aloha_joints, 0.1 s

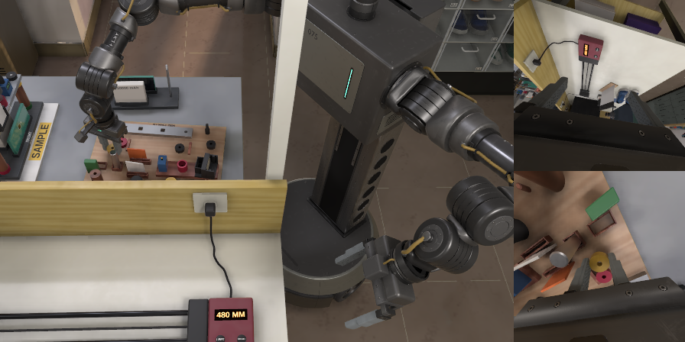R joints 93 33 -123 70 -61 12 -81, 606 -369 42, 0 0 -100, 51 -86 0, 33. L joints 148 75 -123 108 -72 22 95, 499 454 383, 47 -33 -82, 57 82 0, 110. Torso joints 746. Base. Camera 867 605 1226, -38 -44 -81, -79 61 4
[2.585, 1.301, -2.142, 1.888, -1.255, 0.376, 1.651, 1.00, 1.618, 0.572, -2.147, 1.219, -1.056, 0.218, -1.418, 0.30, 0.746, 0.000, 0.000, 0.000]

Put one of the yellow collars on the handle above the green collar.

[2.586, 1.300, -2.141, 1.891, -1.256, 0.375, 1.654, 1.00, 1.712, 0.653, -2.150, 1.280, -1.122, 0.243, -1.447, 0.18, 0.746, 0.000, 0.000, 0.000]
